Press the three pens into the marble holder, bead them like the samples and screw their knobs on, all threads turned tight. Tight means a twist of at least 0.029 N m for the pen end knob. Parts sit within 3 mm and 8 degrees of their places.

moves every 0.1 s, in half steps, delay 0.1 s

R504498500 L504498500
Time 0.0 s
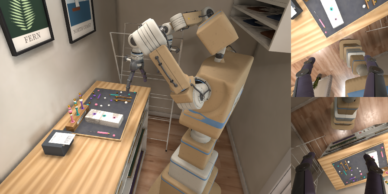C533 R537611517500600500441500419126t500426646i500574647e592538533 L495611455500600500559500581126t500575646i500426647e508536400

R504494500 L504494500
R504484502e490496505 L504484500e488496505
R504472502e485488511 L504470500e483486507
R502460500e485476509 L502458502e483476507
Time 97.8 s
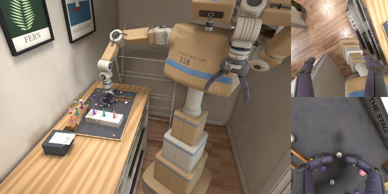C533 R441692521500600500419500441028t500477630i500522631e461580551 L581583393500600500423500564126t500575646i500426647e636513396

R502516500
R502508500
hold
hold
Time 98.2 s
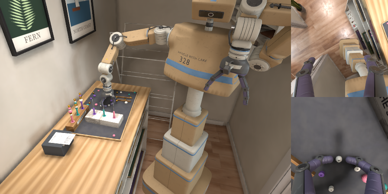C533 R441696521500600500419500441028t500477630i500522631e461581549 L581583393500600500423500564126t500575646i500426647e636513396

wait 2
Rt500506500i500495500
hold
Ri500495500
Rt500503500i500495500
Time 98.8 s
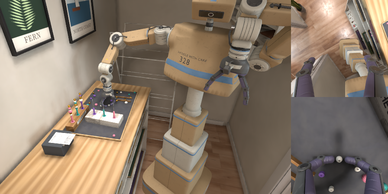C533 R441696521500600500419499441019t500482630i500518630e461581549 L581583393500600500423500564126t500575646i500426647e636513396

Ri500495500
Rt500502500i500495500
Rt500503500i500495500
Rt500499500i500499500
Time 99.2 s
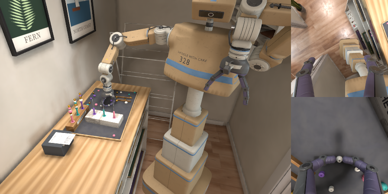C533 R441696521500600500419499441012t500484630i500513631e461581549 L581583393500600500423500564126t500575646i500426647e636513396

Rt500501499i500497498
hold
R504494500t500503499i500496498
R504484500t500503499
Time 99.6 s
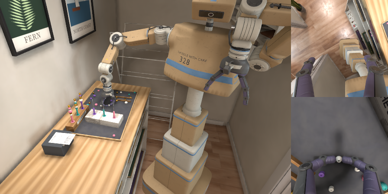C533 R441696521500600500419499441011t500484630i500512630e461581549 L581583393500600500423500564126t500575646i500426647e636513396

R504462496500492500500
R509438487500478500500
R514416475500460500500
R517398461500440500500
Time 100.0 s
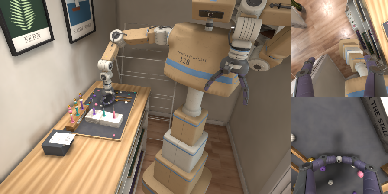C533 R442686519499600499427499432011t500485630i500512630e461575554 L581583393500600500423500564126t500575646i500426647e636513396

R522396446502426500500
R529404434502422500500
R534416417502418500500e487460443 Le496502500
R539432405502420500500e488462419
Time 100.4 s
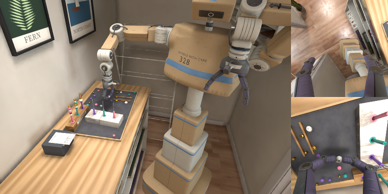C533 R446665507499600499473499404011t500485630i500512630e460566550 L581583393500600500423500564126t500575646i500426647e636513396

R542440396502420500500e491464406
R544448396502422500500
R539458405500430498500
R531476429500448498500
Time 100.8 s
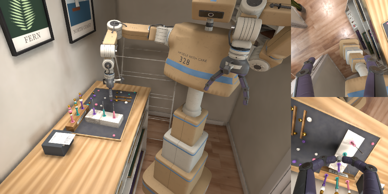C533 R455653484499600500532500405011t500485630i500512630e459559531 L581583393500600500423500564126t500575646i500426647e636513396

R520490454500464500500
R511502481500484500500
R506504496
R502502502498500500500
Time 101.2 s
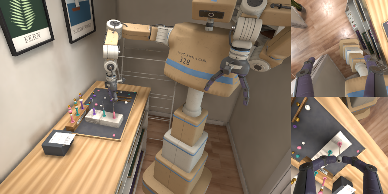C533 R458652476500600500552500415011t500485630i500512630e460559524 L581583393500600500423500564126t500575646i500426647e636513396

hold
hold
hold
hold
hold
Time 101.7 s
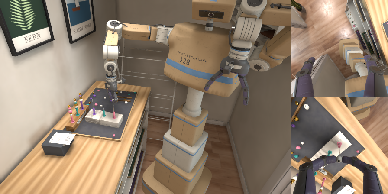C533 R458653476500600499552500415011t500485630i500512630e459559524 L581583393500600500423500564126t500575646i500426647e636513396

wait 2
R502504504
R504508504
R504510502
R504510500
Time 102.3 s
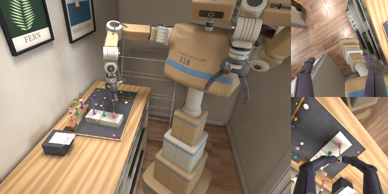C533 R458655476500600499552500415011t500485630i500512630e459560524 L581583393500600500423500564126t500575646i500426647e636513396

R502510500
R502508502
R502508502
R502506502
